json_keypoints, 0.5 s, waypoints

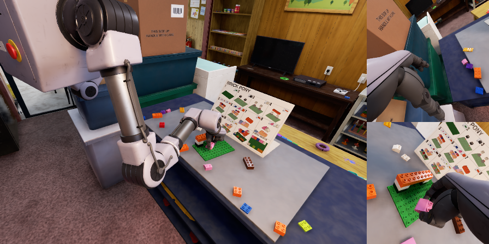R 420 -355 93, 0 -1 -100, 100 7 0, 25, tips 15 26 124, 22 66 126, 5 66 125, -12 43 56, -28 41 51. L 470 275 352, 0 0 -100, -100 0 0, 96, tips 15 12 123, 26 -105 124, 5 -106 125, -16 -106 122, -40 -102 103. Base. Camera -233 -596 642, 72 45 -53, 56 -83 5
{"right": {"points": [420.5, -354.0, 212.6, 397.6, -356.4, 92.7, 442.8, -353.2, 92.6], "thumb": [15.2, 25.6, 124.1], "index": [22.2, 66.0, 125.5], "middle": [5.0, 65.9, 125.1], "ring": [-11.8, 42.7, 56.1], "little": [-27.8, 40.5, 50.6]}, "left": {"points": [469.9, 274.8, 472.3, 412.0, 274.8, 352.3, 528.0, 274.8, 352.4], "thumb": [15.0, 12.0, 123.1], "index": [25.9, -105.4, 124.4], "middle": [5.0, -106.2, 125.3], "ring": [-16.1, -106.3, 121.7], "little": [-39.7, -102.0, 103.2]}, "base": [0.0, 0.0, 0.000]}

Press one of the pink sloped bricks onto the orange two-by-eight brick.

{"right": {"points": [433.7, -313.9, 223.9, 420.5, -321.8, 104.0, 446.9, -306.5, 103.9], "thumb": [20.3, 61.3, 109.2], "index": [20.2, 46.1, 118.6], "middle": [5.0, 48.2, 117.0], "ring": [-11.7, 42.8, 56.1], "little": [-27.6, 40.6, 50.6]}, "left": {"points": [469.7, 274.9, 472.3, 411.8, 274.9, 352.3, 527.8, 274.9, 352.4]}}
